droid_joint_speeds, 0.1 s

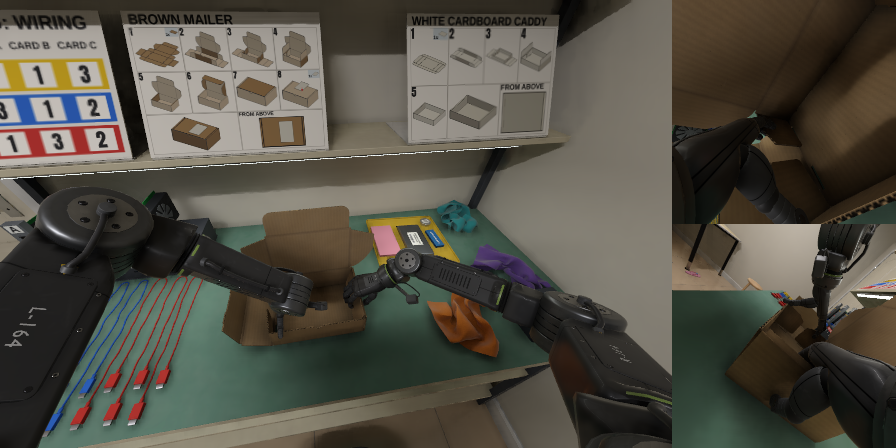R joints 48 48 -71 90 110 -50 -71, 468 -124 32, 1 22 -98, 2 98 22, 19, tips 13 27 103, 18 57 105, 3 60 104, -11 63 102, -23 59 92. L joints 100 11 -134 108 61 -76 109, 454 100 61, -18 34 -92, -97 -18 13, 81, tips 13 30 90, 20 -108 91, 3 -109 92, -11 -110 89, -25 -104 72. Torso joints 749. Base. Head -8 40. Camera 137 -14 629, 75 -11 -65, -14 -99 0

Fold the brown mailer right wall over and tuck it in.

[0.00, 0.00, 0.00, 0.00, 0.00, 0.00, 0.00, 1.00, 0.000, 0.000, 0.000, 0.008, -0.018, -0.003, 0.000, -0.012, 0.007, 0.000, 0.000, 0.000, 0.000, 0.000, 0.000, 0.00, 0.00, 0.00, 0.00, 0.00, 0.00, 0.00, 0.00, 0.000, 0.000, 0.000, 0.000, 0.000, 0.000, 0.000, 0.000, 0.000, 0.000, 0.000, 0.000, 0.000, 0.000, 0.000, 0.000, 0.000, 0.000, 0.00, 0.00, 0.00]
